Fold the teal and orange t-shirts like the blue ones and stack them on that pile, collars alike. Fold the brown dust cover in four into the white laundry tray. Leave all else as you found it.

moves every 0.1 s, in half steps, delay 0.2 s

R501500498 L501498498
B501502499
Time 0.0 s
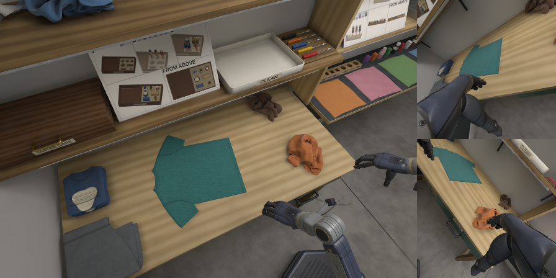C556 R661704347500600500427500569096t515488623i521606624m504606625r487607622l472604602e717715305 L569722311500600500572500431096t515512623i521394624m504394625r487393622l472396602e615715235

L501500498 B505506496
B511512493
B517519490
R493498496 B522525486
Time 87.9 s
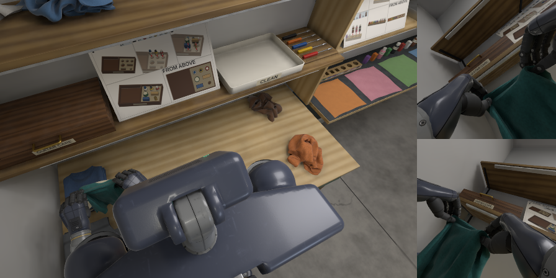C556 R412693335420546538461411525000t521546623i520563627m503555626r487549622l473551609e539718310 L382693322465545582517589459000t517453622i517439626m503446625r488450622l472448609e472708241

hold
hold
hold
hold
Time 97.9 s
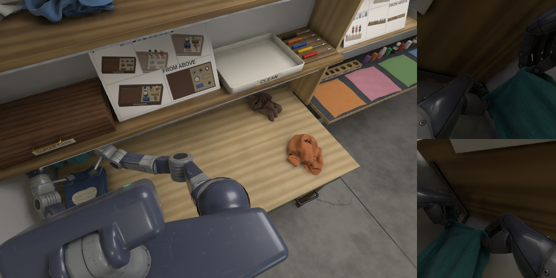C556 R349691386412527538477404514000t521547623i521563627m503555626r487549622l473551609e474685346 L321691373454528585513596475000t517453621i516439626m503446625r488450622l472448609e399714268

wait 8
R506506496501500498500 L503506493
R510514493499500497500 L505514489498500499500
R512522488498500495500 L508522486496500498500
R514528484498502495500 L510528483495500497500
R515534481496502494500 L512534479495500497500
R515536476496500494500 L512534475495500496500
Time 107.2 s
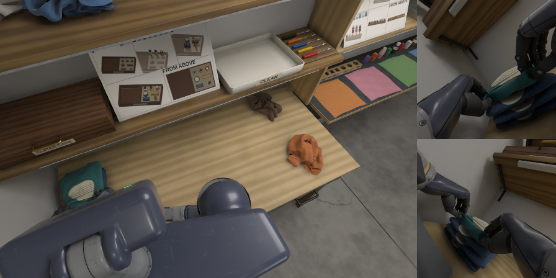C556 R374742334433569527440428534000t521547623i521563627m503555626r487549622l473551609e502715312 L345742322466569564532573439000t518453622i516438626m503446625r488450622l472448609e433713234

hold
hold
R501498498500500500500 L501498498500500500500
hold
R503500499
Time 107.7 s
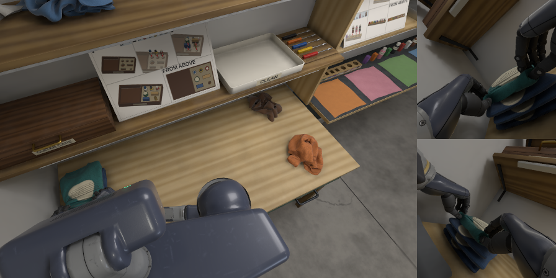C556 R374741334433569528440428534000t521547623i521563627m503555626r487549622l473551609e502715312 L345741322466568564532573439000t518453622i516439626m503446625r488450622l472448609e433713234

hold
Rt499531482 L502502496t502473484i503524490m501510495
R504504495t497518490i500482493m501495497r500507500l498506501 L501504494t501485491i503518493m501503497r499494501l499494501
R505508494498498499500t495493499i500498497m501509499r499517501l498514501 L499508493499498497500t499508500i505500498m501489500r499486501l498485501
Rt494475501i500510498m500518499r500520500l499519500 Lt498525503i503489499m501486500r500482500l500479500
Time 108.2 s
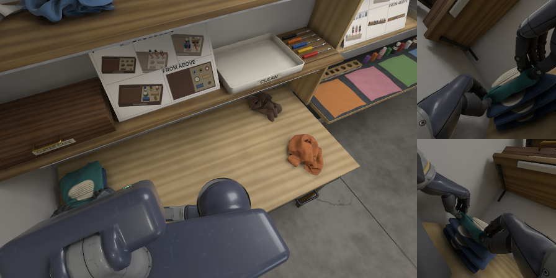C556 R373741334433569528440428534000t521547623i521563627m503555626r487549622l473552609e502715312 L345741322466568565531573439000t517453622i515439626m503446625r488450622l472448609e433713234

Rt493472502i500512499m500517500r500519500l501515499 L502504496498498499500t496527503i503486499m500481501r500481500
Rt495471502i500512500m500512500r501511499l501509499 L503502497t497527502i502487500r500488499l501491499
Rt495474501i500504500m500504500l501507499 Lt497525501i501495500m500494500l501495499
Rt497479501 Lt497523501i500500501
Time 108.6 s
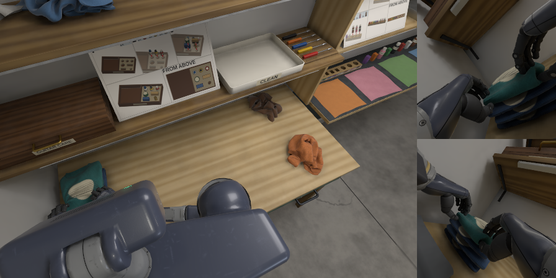C556 R374741333433569527440428534026t517532622i521573625m504573625r487572622l472571610e502715312 L345741322465569564533573440025t517468623i521427625m504429625r487429622l472427610e433713234

Rt498482501m500499500 Lt497519501
R501504498i500499500 L503504499t498516501i500501500
hold
R501504498 L503504497t498513501
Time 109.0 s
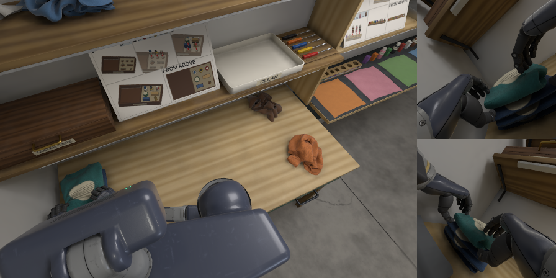C556 R374741333433569527440428534041t514519623i521575625m504575625r488575622l472577609e502715312 L345741322465569564533573440040t515481623i521425626m504426625r487425621l472424609e433713234

R501502498t499489501 Lt498511501
Lt498509501
Rt498493501 L502504501t498507500
R502504501t498494501 Lt498505500
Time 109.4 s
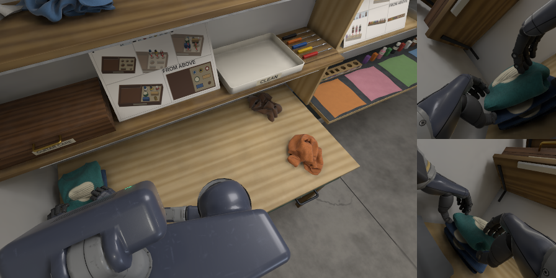C556 R374741333433569527440428534045t515514624i521574625m504574625r488575622l472577609e502716312 L345741321466569564533572439046t515487624i521426625m504426625r487425621l472423609e434713233

Rt498496501 Lt499503500
Lt499502500
Rt498496500 Lt499501500
Rt498496500 L502504501t499501500
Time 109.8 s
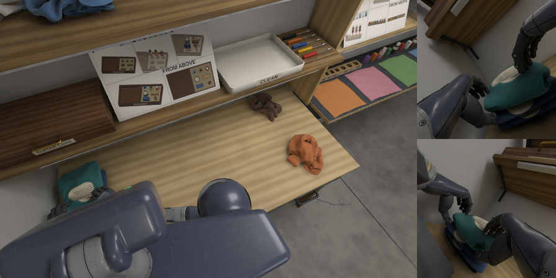C556 R374741332433569526439428534044t515516625i521574625m504574625r488575622l472577609e503716311 L345741321466569563533572439046t515487625i521426625m504426625r487425621l472423609e434713233

Rt498496500 Lt499501501
Lt499501501
hold
R501502498t500495500 Lt499503500
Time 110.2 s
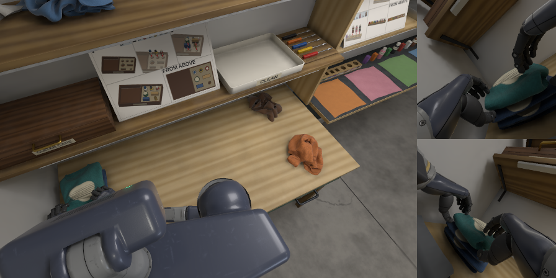C556 R374741333433569527439428534042t514518625i521574625m504574625r488575622l472577609e503716311 L345741321466569563533572439042t515483624i521426625m504426625r487425621l472423609e434713233

R508498493t501500500 L508500493
R515494487t502504499 L511500485t500504500
R526490481502502501500t502505499 L518498475502502501500
R533486476 L523492469t501502500
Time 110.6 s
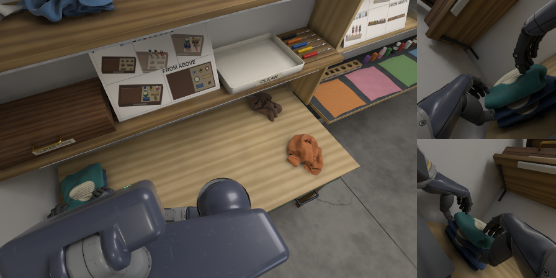C556 R375742332433569527439428534046t513514625i521574625m504574625r488575622l472577609e503716311 L345741321465569563533572439038t514479624i521426625m504426625r487425621l472423609e434713233

R540480474499506497500t500502500 L522484466497502501500t501498500
R541476477497510492500 L521482468494504499500
R541474477498512490500 L520478470493504497500
R540472479498512490500 L519474469492502494500
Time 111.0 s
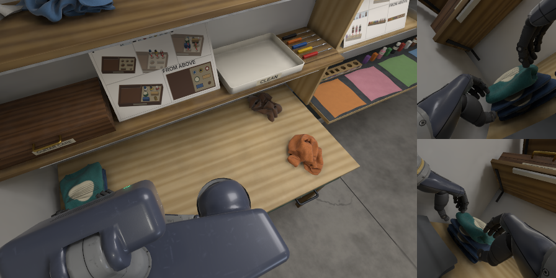C556 R383738327435571529439429537041t515519624i521574625m504574625r488575622l472577609e510718301 L349739314466570563532572438042t515482625i521426625m504426625r487425621l472423609e439710230

R541468482498512490500 L520468472491502496500
R543464482498512490500 L519464473491502496500
R542462484498512490500 L518460475489502495500
R542460486498512490500 L517458477489504495500
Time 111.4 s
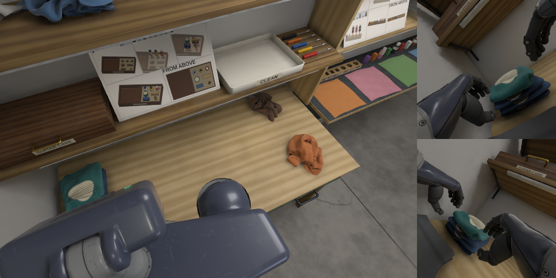C556 R391733324442575532438434543040t515520624i521574625m504574625r488575622l472577609e515717290 L353734308469574560533567433041t515481625i521426625m504426625r487425621l472423609e443707225

R538462489498510490500 L514456480492502494500
R532464493498508490500 L512458483494502495500
R526468496499508493500 L509466489495502497500
R518476499500506496500 L508474493496502498500
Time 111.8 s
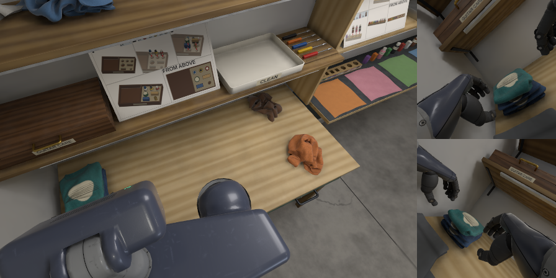C556 R401724321452580536437440550040t515520624i521574625m504574625r488575622l472577609e519716284 L357724302474580554535560428041t515481625i521426625m504426625r487425621l472423609e445704221

R509488500 L504486495496500498500
R504496500 L503496499498500499500
hold
hold
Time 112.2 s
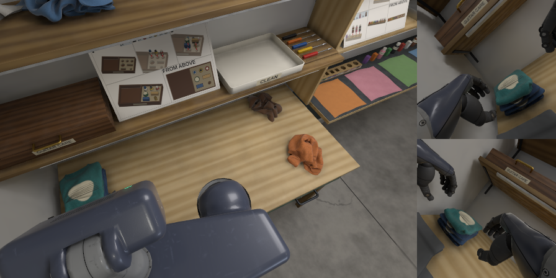C556 R404720321456582537437442552040t515520624i521574625m504574625r488575622l472577609e519716284 L358720301476582551535557426041t515481625i521426625m504426625r487425621l472423609e445704220

hold
hold
L502498501
R502500501
L502498501
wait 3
Le494496484
Le489492475
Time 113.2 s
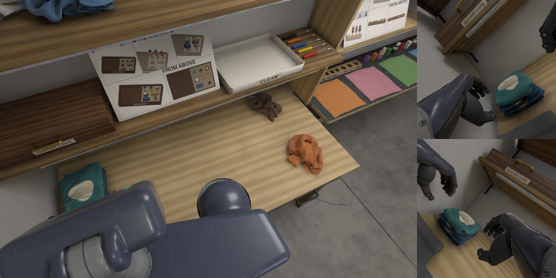C556 R404720321456582537437442552040t515520624i521574625m504574625r488575622l472577609e519716284 L358720301476582552535557426041t515481625i521426625m504426625r487425621l472423609e445704220

hold
hold
hold
hold
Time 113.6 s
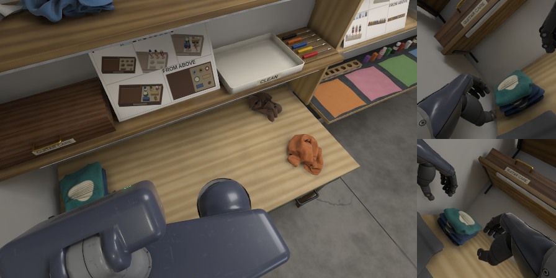C556 R404720321456582537437442552040t515520624i521574625m504574625r488575622l472577609e519716284 L358720301476582552535557426041t515481625i521426625m504426625r487425621l472423609e444703217

B499496500
B497490500
B496484500
B494477500
B493471501
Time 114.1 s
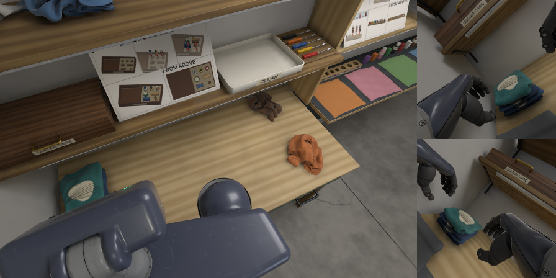C556 R406720321456582537437443552040t515520624i521574625m504574625r488575622l472577609e521716284 L359720301476582552535557426041t515481625i521426625m504426625r487425621l472423609e446703218

B491465501
B490460501
B488454501
B487450501
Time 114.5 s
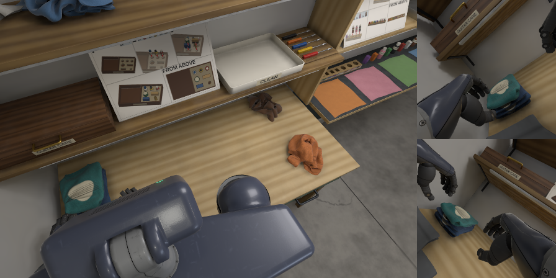C556 R419720323456582537437442552040t515520624i521574625m504574625r488575622l472577609e534716286 L372720304476582552535557426041t515481625i521426625m504426625r487425621l472423609e458703220

B486446500
B485442500
B484438501
B483435501
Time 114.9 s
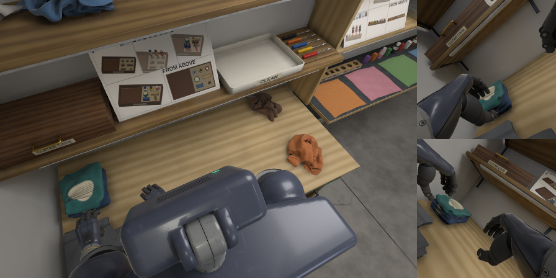C556 R440720327456582537437442552040t515520624i521574625m504574625r488575622l472577609e556716291 L394720307476582552535557426041t515481625i521426625m504426625r487425621l472423609e480703224

B483434501
B483432501
B482431501
B482430501
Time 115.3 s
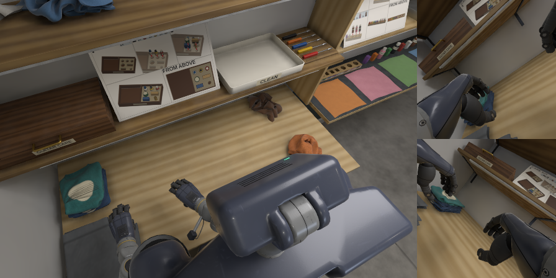C556 R465720332456582537437442552040t515520624i521574625m504574625r488575622l472577609e584716296 L419720312475582552535557426041t515481625i521426625m504426625r487425621l472423609e509703229

B482431501
B483432501
B483433501
B483435501
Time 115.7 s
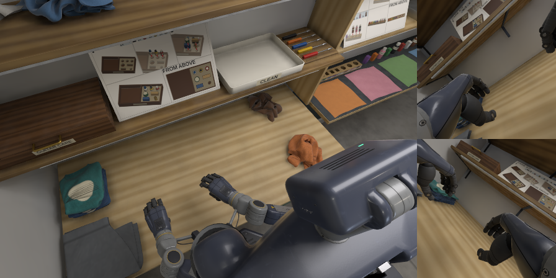C556 R500720339455582537437442551040t515520624i521574625m504574625r488575622l472577609e615716303 L454720318475582552535557426041t515481625i521426625m504426625r487425621l472423609e540703236

B484438501
B485442501
B486445501
B487449501
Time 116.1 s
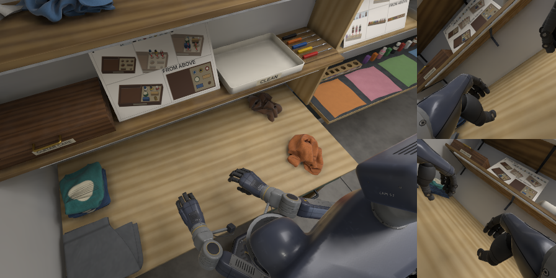C556 R529720344455582536436442551040t515520624i521574625m504574625r488575622l472577609e644716309 L483720324475582551536557426041t515481625i521426625m504426625r487425621l472423609e570703241

B488454501
B489459500
B491464500
B493470501
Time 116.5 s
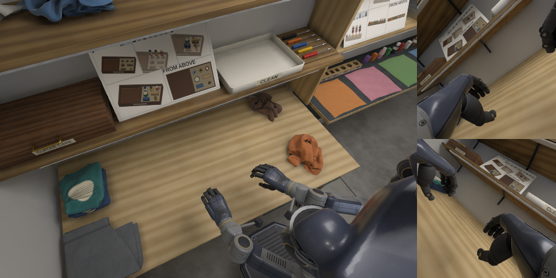C556 R550720348455582536436442551040t515520624i521574625m504574625r488575622l472577609e667716313 L504720328475582551536557426041t515481625i521426625m504426625r487425621l472423609e593703246

R498500499 B494477501
B495483500
B497489500
hold
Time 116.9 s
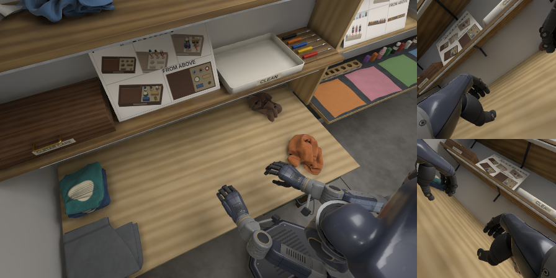C556 R565720351455582536436442551040t515520624i521574625m504574625r488575622l472577609e681716316 L519720331475582551536557426041t515481625i521426625m504426625r487425621l472423609e606703249

hold
hold
hold
hold
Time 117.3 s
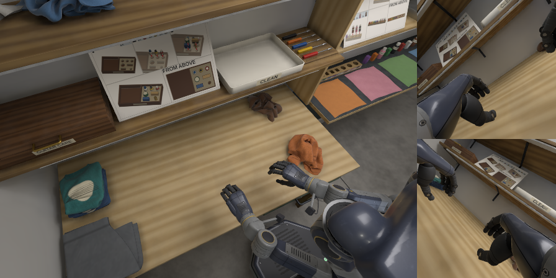C556 R569719352455582536436442551040t515520624i521574625m504574625r488575622l472577609e684716317 L523720331475582551536557426041t515481625i521426625m504426625r487425621l472423609e609703249

L504498500
hold
hold
hold
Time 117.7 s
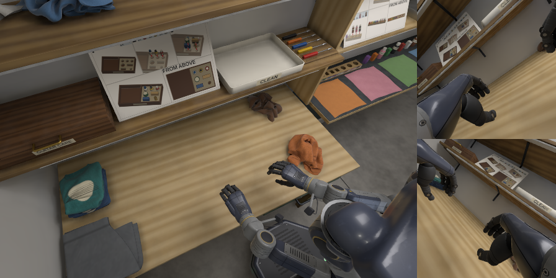C556 R568720352455582536436442551040t515520624i521574625m504574625r488575622l472577609e684716317 L522720331475582551536557426041t515481625i521426625m504426625r487425621l472423609e609703249

R507494512498500499500t500492500i500508500m500508500r500508500l500507500 L509498509498500499500t500502500i500498500m500497500r500497500l500497500
R517490528497502496500t500485500i500515500m500515500r500515500l501512500 L522496519496502498500
R527486546495504496500 L534496532493502497500i500498500m500498500
R534480558494504495500 L545496541491502496500
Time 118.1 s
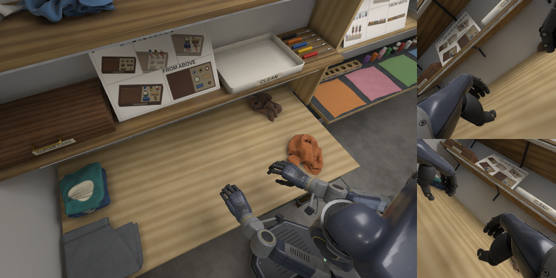C556 R569719353455582536436443551044t515518624i521576625m504576625r488577622l472579609e684716316 L523720332475582551536557426041t515482625i521425625m504425625r487425621l472423609e609703249

R540476568493504492500 L550496548488504497500
R544476574493504492500 L555496553488504497500
R546476575493504492500 L556494554489504495500
R550478571493504492500 L557496552487504494500
